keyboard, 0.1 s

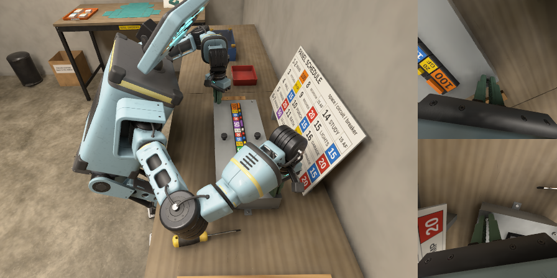R 189 630 437, 1 100 1, -89 1 -46, 8. L 25 630 940, 0 100 1, -71 -1 70, 8. Base. Camera 1565, -2 68 73, 100 2 0

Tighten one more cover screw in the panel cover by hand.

R> e12 x8 L> e12 x8
